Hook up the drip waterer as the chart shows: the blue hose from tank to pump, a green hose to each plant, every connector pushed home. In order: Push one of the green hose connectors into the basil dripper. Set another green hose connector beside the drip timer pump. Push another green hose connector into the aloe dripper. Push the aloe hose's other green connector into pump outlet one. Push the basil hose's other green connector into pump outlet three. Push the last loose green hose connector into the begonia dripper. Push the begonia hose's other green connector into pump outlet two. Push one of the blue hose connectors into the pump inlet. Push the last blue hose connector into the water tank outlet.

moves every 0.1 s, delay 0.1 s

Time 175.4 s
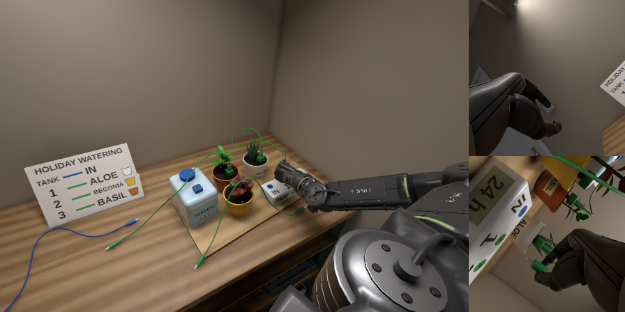C537 R544620394522518596402506521003t513529604i513550606m505538553r492536547l481535542e601561309 L379592274442553561523583450014t513479605i513442605m506463562r492467555l482466549e441628181 E454537

R462498510500493500500t502515495i503484494 B499504476
R462499509500493500500t502514495i503485494 B499504476
R462499507500493500500 B499504476
R463499506500494500500 B499504477
R464499506500494500500 B498504477
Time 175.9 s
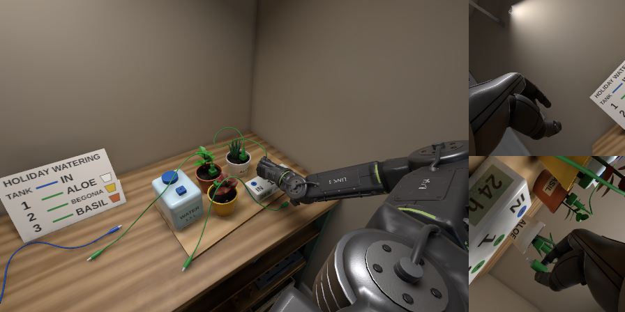C537 R529620399513518597401506512003t513529604i514550606m505538553r492536547l481535542e593560320 L379592274442553561523583450014t513479605i513442605m506463562r492467555l482466549e440628181 E454537

R465499505500494500500 B498504478
R466498504500494500500t502516495i502484494 B499504479
R468498503500494500500 B499503480
R468499503500494500500 B499503480
R470499503500495500500 B499503481
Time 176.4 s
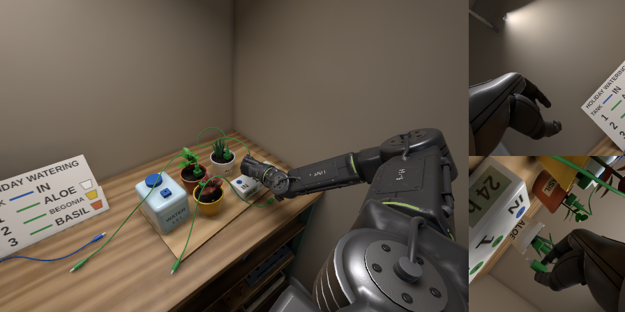C537 R514620401505518598400506504003t513529604i514550606m505538553r492536547l481535542e584560328 L379592274442553561523583450014t513479605i513442605m506463562r492467555l482466549e440628181 E454537

R472499502500495500500t502513496i501486495 B499503482
R472498501500495500500t502511496i501488496 B499503484
R474499500500495500500t502510497i501489497 B499503485
R476499500500496500500t501509497i501491497 B499503486
R478499500500496500500t501508497 B499502487
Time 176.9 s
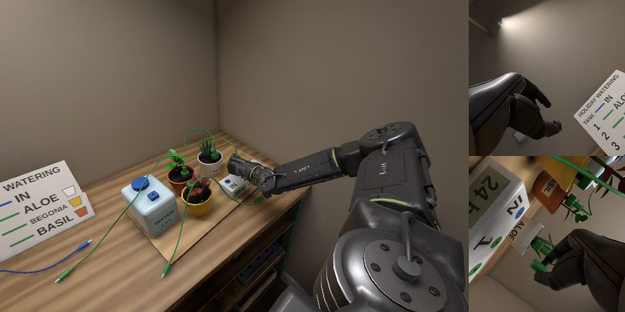C537 R502620403498518598400506496003t514529605i513550606m505538553r492536547l481535542e577560334 L379592274442553561523583450014t513479605i513442605m506463562r492467555l482466549e441628180 E454537

R480499500t500506498i501493497r500500501l501500501 B499502488
R483499500500497500500i501493498m500499501r500500502l501500502e486496509 B500502489
R484499499t501510497i502490497m500499502 B500502490
R486498499500497500500t501515495i502485495m500499501 B500501492
R488498499t501518494i503482493r500500499l500500499 B499501493
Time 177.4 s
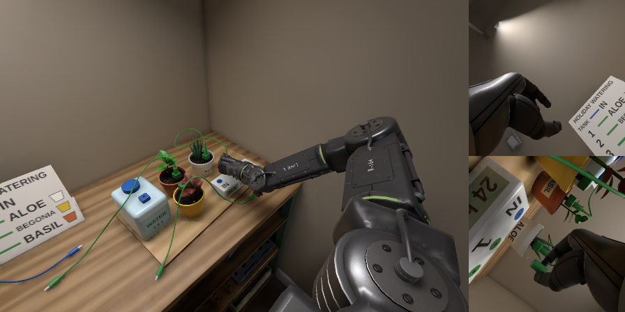C537 R494620403493519598401506492003t514528604i513550606m505537554r492536548l482535544e571559337 L379592274442553561523583450014t513479605i513442605m506463562r492467555l482466549e440628180 E454537

R491498499t501517494i503484494m500501499 B499501494
R493499498t501515495i503485494 B500501496
R495499498501499500500t501513496i502486495 B500500498
Rt501512496i501488495m500500499
Rt501511496i501489496
